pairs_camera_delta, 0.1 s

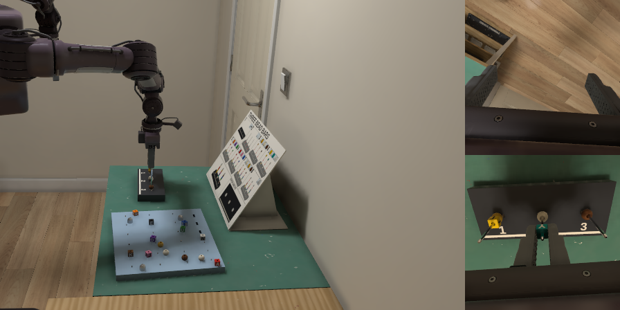R -281 28 1721, -9 93 36, 21 37 -90, 13. L -679 -301 1858, -9 93 36, -61 -33 72, 110. Base. Camera 764, 8 -93 -36

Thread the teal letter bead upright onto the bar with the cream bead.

R: position x=-2 y=+23 z=+9 rotation rx=+0.1 ry=+0.0 rz=-0.1 grip=-13 | L: position x=+0 y=+0 z=+0 rotation rx=+0.1 ry=+0.0 rz=+0.0 | base forward=+0 left=+0 turn_left=+0.0
